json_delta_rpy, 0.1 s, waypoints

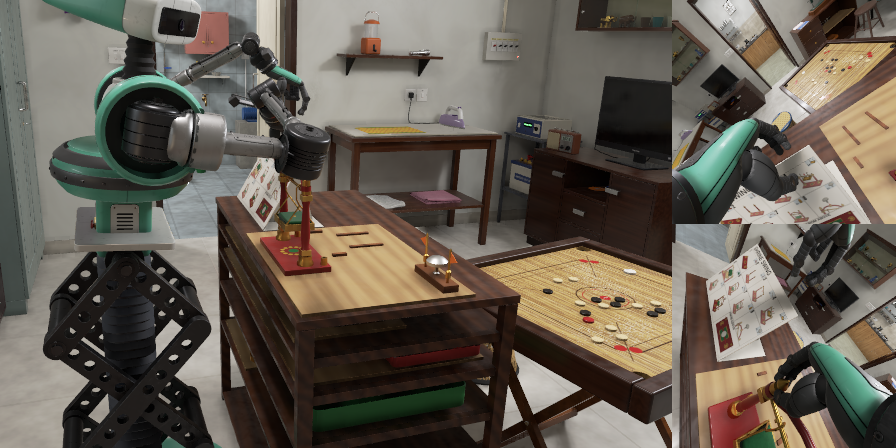R 396 220 248, 8 7 -99, 72 69 10, 8, tips 14 34 124, 23 58 125, 6 57 125, -10 43 56, -22 42 51. L 472 397 357, 8 0 -100, -100 0 -8, 36, tips 15 -21 124, 24 -73 126, 7 -72 125, -10 -40 66, -21 -39 60. Base. Camera -61 -1365 563, 35 89 -29, 94 -35 3

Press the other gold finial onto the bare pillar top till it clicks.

{"right": {"position": {"x": 0.6, "y": -0.4, "z": -9.1}, "rotation": {"roll": -1.1, "pitch": 0.9, "yaw": 0.4}, "grip": 0.00, "thumb": {"thumb_x": 3.1, "thumb_y": 16.0, "thumb_z": -5.0}, "index": {"index_x": -1.7, "index_y": -8.7, "index_z": -3.0}, "middle": {"middle_x": -0.2, "middle_y": -8.4, "middle_z": -3.7}, "ring": {"ring_x": 0.0, "ring_y": -0.1, "ring_z": 0.1}, "little": {"little_x": 0.6, "little_y": -0.7, "little_z": 0.4}}, "left": {"position": {"x": 2.0, "y": 0.9, "z": -0.8}, "rotation": {"roll": -0.2, "pitch": 0.5, "yaw": 0.4}, "grip": 0.37, "thumb": {"thumb_x": 0.0, "thumb_y": 0.5, "thumb_z": 0.0}, "index": {"index_x": 0.0, "index_y": -0.1, "index_z": 0.0}, "middle": {"middle_x": -0.1, "middle_y": 0.4, "middle_z": 0.0}, "ring": {"ring_x": 0.0, "ring_y": 0.1, "ring_z": 0.0}, "little": {"little_x": 0.8, "little_y": 0.2, "little_z": -0.8}}, "base": {"forward": 0.3, "left": -0.5, "turn_left": 0.0}}
